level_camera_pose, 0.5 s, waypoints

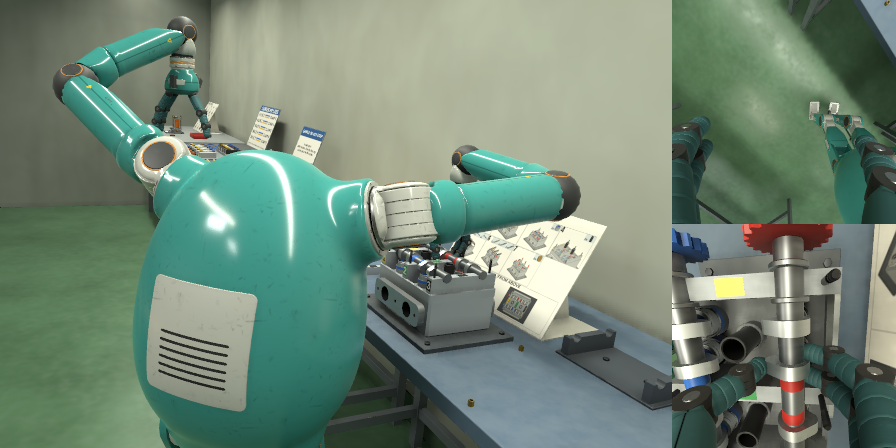R 294 389 1330, -11 99 -1, 91 11 41, 28, tips 0 -22 145, 12 23 146, -12 22 147. L -380 145 1454, 0 100 0, 93 0 -36, 126, tips 0 75 145, 12 -74 147, -12 -74 147. Base. Camera 1400, 2 24 97, 100 -7 0
R573597582489599499591511541028t500500500i500500500m500500500 L405536614500600500593500464126t500500500i500500500m500500500 B500500500

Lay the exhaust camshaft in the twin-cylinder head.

R573598582490599499591510541015t500499500i500501500m500501500 L405536613
